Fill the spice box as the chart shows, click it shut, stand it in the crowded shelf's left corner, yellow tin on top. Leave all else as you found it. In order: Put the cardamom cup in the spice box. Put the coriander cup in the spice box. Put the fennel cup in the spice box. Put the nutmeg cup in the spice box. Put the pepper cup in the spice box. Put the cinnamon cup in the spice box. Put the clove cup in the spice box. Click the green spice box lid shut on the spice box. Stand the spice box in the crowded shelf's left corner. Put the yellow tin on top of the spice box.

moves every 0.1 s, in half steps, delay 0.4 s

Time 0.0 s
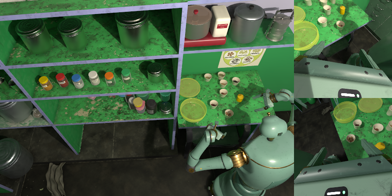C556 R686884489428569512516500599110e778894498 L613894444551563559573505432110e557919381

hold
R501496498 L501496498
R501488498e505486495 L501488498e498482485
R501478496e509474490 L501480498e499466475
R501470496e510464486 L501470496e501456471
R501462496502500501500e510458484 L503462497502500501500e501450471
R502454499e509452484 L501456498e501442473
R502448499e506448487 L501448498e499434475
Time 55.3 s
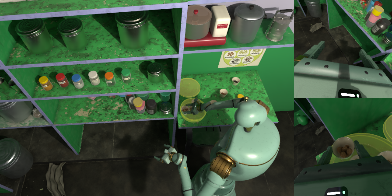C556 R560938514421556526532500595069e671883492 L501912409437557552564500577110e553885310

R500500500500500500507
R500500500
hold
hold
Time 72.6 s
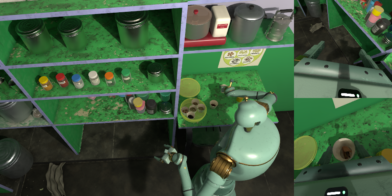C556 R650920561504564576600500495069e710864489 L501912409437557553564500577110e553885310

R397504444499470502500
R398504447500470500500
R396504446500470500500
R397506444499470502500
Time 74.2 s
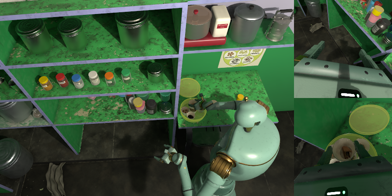C556 R574921521451564559577500564069e674886488 L501912409437557552564500577110e553885310

R486504523
R468510545
R459526553
R462546550
R477564531
R493572513
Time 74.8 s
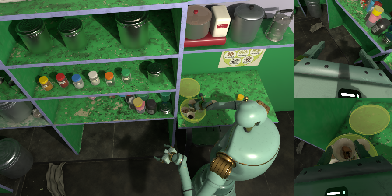C556 R573922523451564559577500563069e672886489 L501912409437557553564500577110e553885310

R500562500
R501544496
R501522496
hold
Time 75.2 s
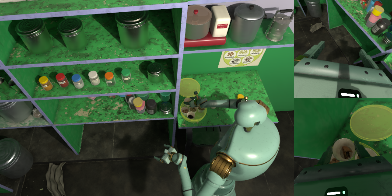C556 R566929533452564560577500563069e664886490 L501912409437557552564500577110e553885310

R502504499
hold
R502504499498500499510
R502504499498500499506
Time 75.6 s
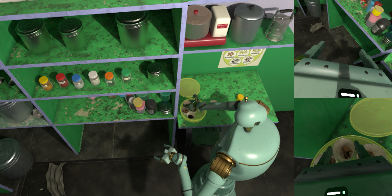C556 R566941533451564559577500564069e662887488 L501912409437557553564500577110e553885310

R502504501
R502502501501500498500
R501498498
R501472498
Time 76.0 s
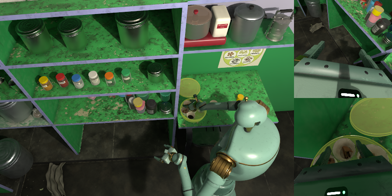C556 R566941533451564559577501564077e662887488 L501912409437557553564500577110e553885310

R506444500
R533430498502504501500e541492509
R564438494502508501500
R589462492503512503500
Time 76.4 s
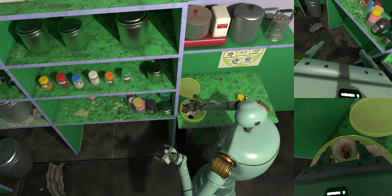C556 R566940533451564559577500564075e662887488 L501912409437557552564500577110e553885310

R606486490505516503500
R614500490506518502500
R616504491506518502500
R614504490506518502500
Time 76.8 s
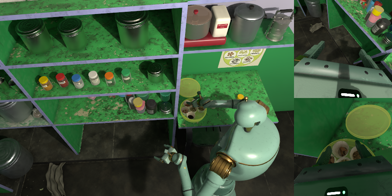C556 R575927532453563562580500561075e670886490 L501912409437557553564500577110e553885310

R617504489506518502500
R614502490505518503500
R612504492505516503500
R593504491506514502500
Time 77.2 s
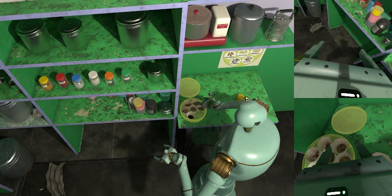C556 R599927530460560569586500550075e689882487 L501912409437557553564500577110e553885309

R568502493504510501500
R538500497502506501500
hold
hold
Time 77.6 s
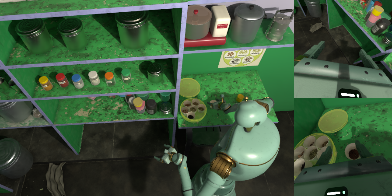C556 R622928528467557575591500540075e707873484 L501912409437557553564500577110e553885309

hold
R499518504501502498519
R497536510
R495546513
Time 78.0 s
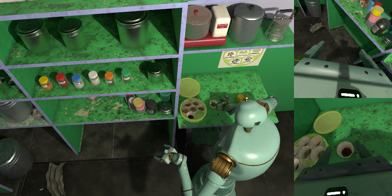C556 R629928528469556577593501537075e713869482 L501912409437557553564500577110e553885310

R495548513
R495544511
R496536507
R499520504
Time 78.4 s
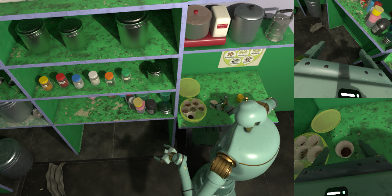C556 R628933529470556577593499536094e711872481 L501912409437557553564500577110e553885310

hold
hold
R501500498
R500500500500500500471
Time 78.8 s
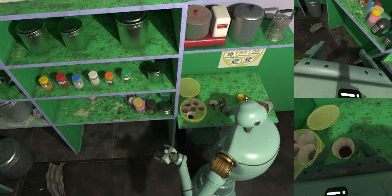C556 R627941531470556577593499536094e707876480 L501912409437557552564500577110e553885310

hold
hold
hold
hold
R500500500500500500493
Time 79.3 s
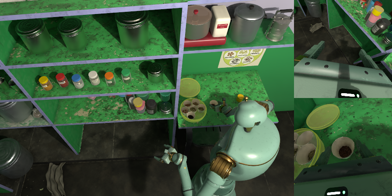C556 R627942531470556577593500537072e707877480 L501912409437557553564500577110e553885310

R500500500500500500504
hold
hold
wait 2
R501474498
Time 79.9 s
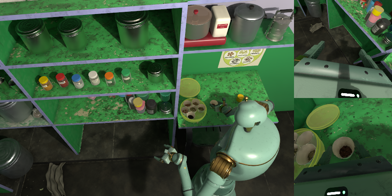C556 R627942531470556577593500536070e707877480 L501912409437557553564500577110e553885310

R501448498
R499426498
R495412497500498500500
R473418483500494500500
R451436465502488501500
R433466449502484501500
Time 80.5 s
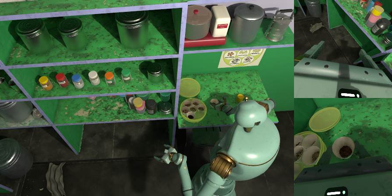C556 R627934531470556577593500536070e709874481 L501912409437557553564500577110e553885310

R422492443499480502500
R417506439499478502500
R417508437500478500500
R419508438500480500500
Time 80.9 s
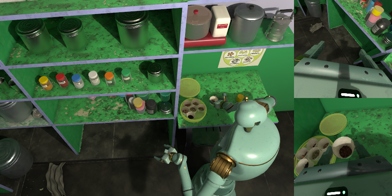C556 R620919526466556575591499542070e710870484 L501912409437557552564500577110e553885310

R420510440499480502500
R438508453499484502500
R455504466500488500500
R476502481500492500500
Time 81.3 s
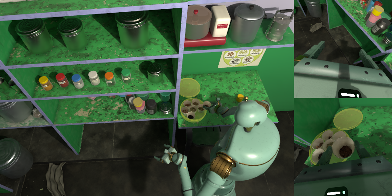C556 R605920514456556570585499553070e701880481 L501912409437557552564500577110e553885310

hold
hold
hold
hold
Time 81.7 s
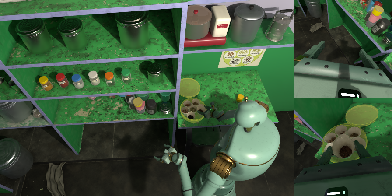C556 R591922503448556565578499563070e692887479 L501912409437557552564500577110e553885310

hold
R501528498
R501556498
R501572498
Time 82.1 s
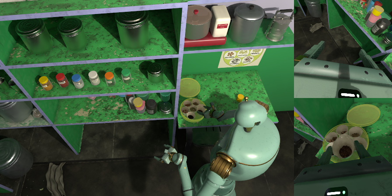C556 R591922503447556564577500564070e691887479 L501912409437557553564500577110e553885310

R501574498
R501560498
R501540498
R501520498
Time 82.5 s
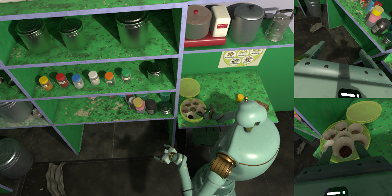C556 R591929503447556564577500564070e691888478 L501912409437557552564500577110e553885310

hold
R501502498498500499500
hold
hold
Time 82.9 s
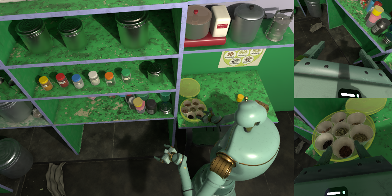C556 R590940503447556564577500564070e689890475 L501912409437557552564500577110e553885310

R501504498498500499510 L513486514500502500460
R501504498498500499506 L527472532500504500460
R502500501 L539460547500504500460
R502496501 L547452558500506500460
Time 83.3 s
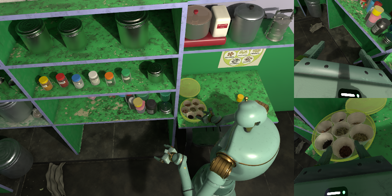C556 R590941503447555564577500564070e689890475 L501912409437557553564500577110e553885310

R500472500 L550446561500506500460
R498444499 L552446561500506500460e512536580
R491418496500492500500 L554446562500506500500e519534587
R480404489500484500500 L552446563500506500500e518528591
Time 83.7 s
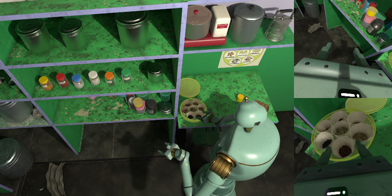C556 R591941503447556564577500564075e689890475 L507906416438557554566500575056e553888315

R465404483500474500500 L552446563501508498500e517520595
R454414478500468500500 L547450558501506498500e520516592
R451420475500464500500 L540460545500506500500e519510577
R451422475500462500500 L529472532e515504553
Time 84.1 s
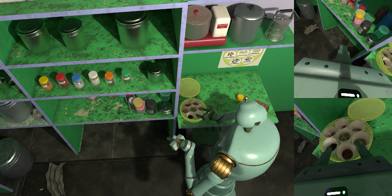C556 R589928502445556562575500567076e690888478 L518894429441557557569500572000e555895331

R451422473500460500500 L516484517
R452424471500462500500
R452426471500462500500
R454428471500462500500e464466542 L498500499
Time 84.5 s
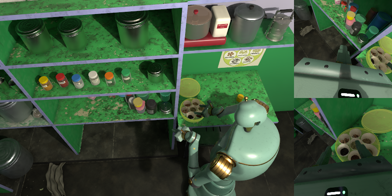C556 R580910497433557547557500582076e688883487 L527885440444557559573500569000e559899350

R464442478498470499500
R475456485498478499500
R486476492500488500500
hold
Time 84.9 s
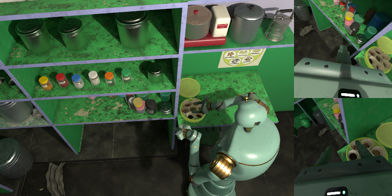C556 R570894492422557527533500594076e682875498 L528883441444557559573500569000e560899354

R501498498
hold
B500500499
R500500500 B501500493
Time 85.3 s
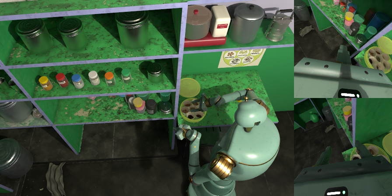C556 R565887489420557517520500598076e676870503 L528883442444557560573500569000e560899354

B503500482
B505500470
B508499458
B510499447
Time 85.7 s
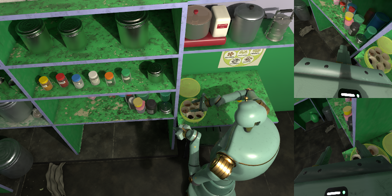C556 R566887489420557517521500598076e676870503 L528883442444557560573500569000e560899354

B511499437
B512498429
B513498426
B514498422
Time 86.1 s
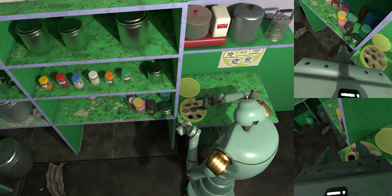C556 R574887497422557525530500595076e684870500 L532883453450557565579500561000e556899361

B513498423
B513498424
B512498429
B512498434
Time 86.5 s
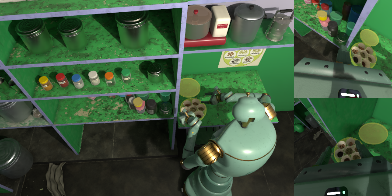C556 R595887510429557541550500587076e702870491 L544883477465557574590500543000e548899381

B510499445
B508499454
B506499465
B504500479
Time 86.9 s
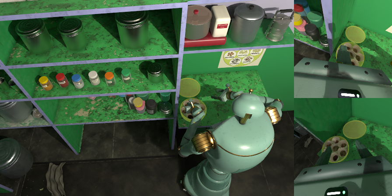C556 R618887519439557555567500574076e719870477 L562883497482557580597500522000e545899403

hold
hold
hold
hold
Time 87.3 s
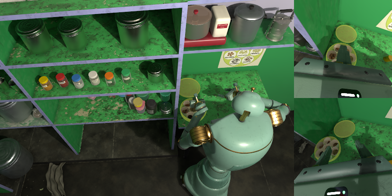C556 R632887522447557562576500565076e728870466 L574883507492557582599500510000e545899417

hold
hold
hold
hold
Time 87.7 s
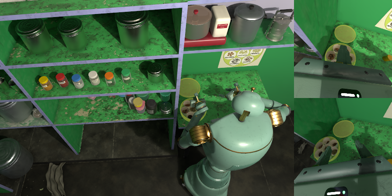C556 R633887522447557563576500564076e729870465 L574883508492557582600500509000e545899419

R500508500e505498507 L500508500e489504505
R500522500e508502514 L500520500e478514510
R500534500e509514516 L500534500e475528513
R500544500e508524514 L500546500e476534510
R500554500e507530510 L500554500e473536508
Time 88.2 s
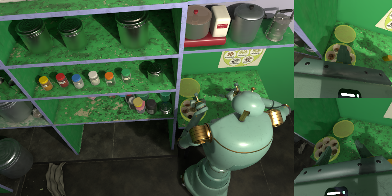C556 R633887522447557563576500565076e729870465 L574883508492557582600500509000e545899419

R500554500e506534508 L500552500e476536506
R499546498e504534509 L500546500e485538506
R499540498e502534510 L500540500e491538508
R500540500e502536510 L499542498e491540508
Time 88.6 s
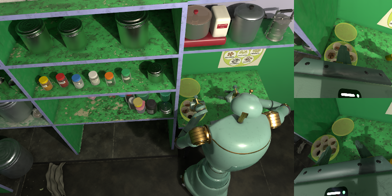C556 R633896522447557563576500564076e731873468 L574892508492557582600500509000e540904421

R500544500e502536510 L500544500e491540508
R500544500e502536510 L500542500e491540510
R500542500e501538508 L500540500e491542510
R499542498e501538508 L499542498e491542510
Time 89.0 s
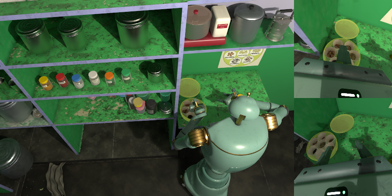C556 R633906522447557563576500564076e731880469 L574902508492557582600500509000e536912422

R499542498e502538510 L500544500e491542510
R500538500e503536512 L500538500e494542511
R502528499e504532514 L500528500e498542516
R501516497e503518512 L501516497e497526514
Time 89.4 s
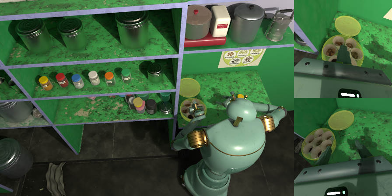C556 R633915522447557563576500564076e732888471 L574911508492557582600500509000e534921424

R499504498 Le495508509
hold
L499500498
hold
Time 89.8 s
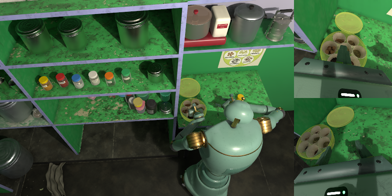C556 R633922522447557563576500564076e733896474 L574919508492557582600500509000e533930426

hold
R487506521500500500460
R471512543500500500460
R456518565500500500460
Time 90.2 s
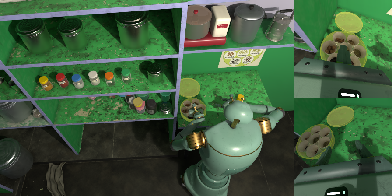C556 R633922522447557563576500564076e733896474 L574919508492557582600500509000e532931428

R449520579500500500463
R445522585
R445522583
R445520583
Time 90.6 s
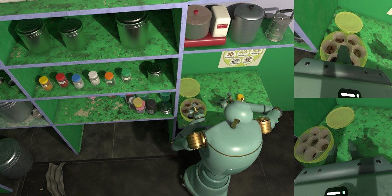C556 R630924526447557563576500564038e729898477 L574919508492557582600500509000e532931428

R444522586
R444522586501500502500
R444522586
R446522582498500501500
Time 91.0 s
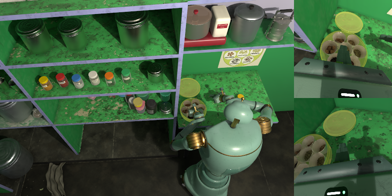C556 R617929546447558563576500565000e716902486 L574919508492557582600500509000e532931428

R445522583
R447528578e407490521
R452536569
R463546551
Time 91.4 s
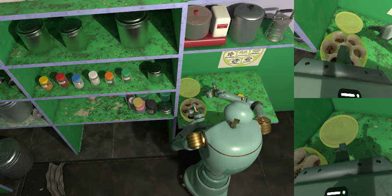C556 R605934564447557562576500565000e700902494 L574919508492557582600500509000e532931428

R473552534
R487546516
R498532505
R502516499
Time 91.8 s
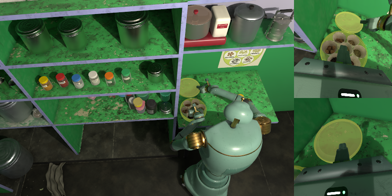C556 R594941580447558562576500565000e680899499 L574919508492557582600500509000e532931428

hold
hold
hold
R520506496
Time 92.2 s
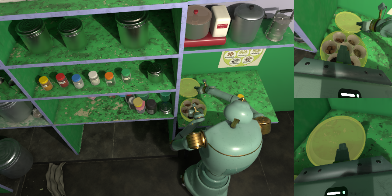C556 R592949583447557562576500565000e670899499 L574919508492557582600500509000e532931428

R539506490
R551506487
R550506485
R550506485
R550504485
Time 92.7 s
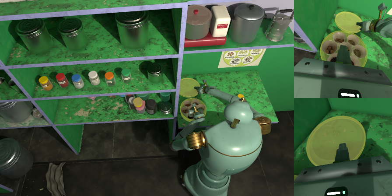C556 R593949583447557562576500565000e671899499 L574919508492557582600500509000e532931427

R551504487
R549502487500500500500
R548500486
R547498484
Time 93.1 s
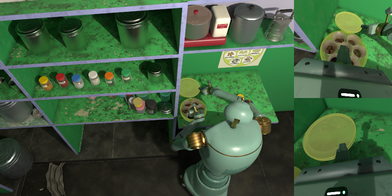C556 R603949580447557563576500565000e684901498 L574919508492557582600500509000e532931427

R545498487
R539498490
R523500492
hold
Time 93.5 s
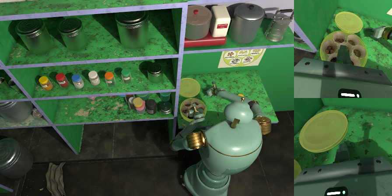C556 R613950577447557562576500565000e695902495 L574919508492557582600500509000e532931428

hold
hold
R502472499
R502444499500504500500
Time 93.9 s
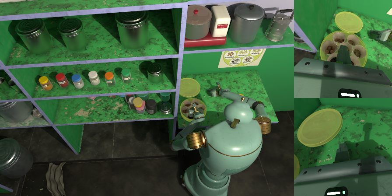C556 R621949575447557562576500565000e702901493 L574919508492557582600500509000e532931428

R502430505497516499500
R500432511495528498500e485500506
R502446514495536498500
R504460514495538498500
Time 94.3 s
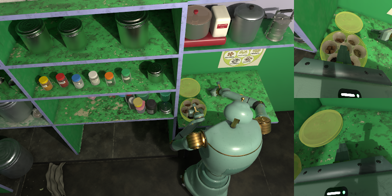C556 R621946575447557563576500564000e703901494 L574919508492557582600500509000e532931428

R504468514495538498500
R506474513494538496500
R505476511494536496500
R504478509495534498500
